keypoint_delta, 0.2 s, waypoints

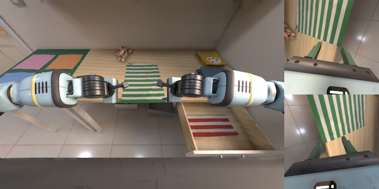R 127 406 341, -20 81 56, 1 -56 83, 64. L -124 409 336, 20 81 55, 0 56 -83, 64. Base. Head 0 52. Camera 1304, 0 78 62, 100 0 0

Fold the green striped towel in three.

R483545455525484552523456528 L512545450476483551476457529 B500500500
